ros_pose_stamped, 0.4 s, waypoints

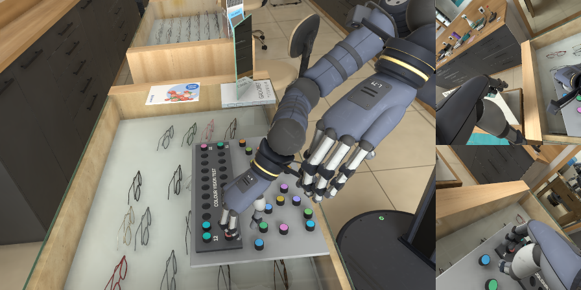R 671 -43 858, 2 0 -100, 100 -3 2, 27, tips 15 26 124, 24 68 125, 6 68 126, -10 40 66, -21 40 59. L 600 113 1116, 0 0 -100, -100 0 0, 96, tips 15 12 123, 21 -106 124, 4 -106 125, -13 -107 122, -28 -104 102. Base. Camera 886 356 1435, -32 -73 -61, -88 46 -9
right_pose: {position: {x: 0.6713, y: -0.0428, z: 0.8583}, orientation: {x: 0.718, y: 0.696, z: 0.008, w: 0.007}}
right_gripper: {position: 0.0268}
right_thumb: {thumb_x: 0.0151, thumb_y: 0.0259, thumb_z: 0.1241}
right_index: {index_x: 0.0237, index_y: 0.0676, index_z: 0.1255}
right_middle: {middle_x: 0.0060, middle_y: 0.0678, middle_z: 0.1255}
right_ring: {ring_x: -0.0098, ring_y: 0.0403, ring_z: 0.0658}
right_little: {little_x: -0.0214, little_y: 0.0398, little_z: 0.0587}
left_pose: {position: {x: 0.6004, y: 0.1127, z: 1.1156}, orientation: {x: 0.708, y: -0.707, z: 0.000, w: 0.001}}
left_gripper: {position: 0.0960}
left_thumb: {thumb_x: 0.0151, thumb_y: 0.0120, thumb_z: 0.1231}
left_index: {index_x: 0.0211, index_y: -0.1057, index_z: 0.1242}
left_middle: {middle_x: 0.0040, middle_y: -0.1062, middle_z: 0.1253}
left_ring: {ring_x: -0.0125, ring_y: -0.1069, ring_z: 0.1215}
left_little: {little_x: -0.0281, little_y: -0.1044, little_z: 0.1022}
base: {forward: 0.0000, left: 0.0000, turn_left: 0.000}

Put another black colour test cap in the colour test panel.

right_pose: {position: {x: 0.6507, y: -0.0185, z: 0.8452}, orientation: {x: 0.710, y: 0.704, z: 0.008, w: 0.007}}
right_thumb: {thumb_x: 0.0152, thumb_y: 0.0256, thumb_z: 0.1242}
right_index: {index_x: 0.0236, index_y: 0.0674, index_z: 0.1255}
right_middle: {middle_x: 0.0060, middle_y: 0.0684, middle_z: 0.1255}
right_ring: {ring_x: -0.0098, ring_y: 0.0402, ring_z: 0.0655}
right_little: {little_x: -0.0214, little_y: 0.0388, little_z: 0.0597}
left_pose: {position: {x: 0.6003, y: 0.1122, z: 1.1157}, orientation: {x: 0.708, y: -0.707, z: 0.000, w: 0.001}}
base: {forward: 0.0001, left: 0.0000, turn_left: 0.000}
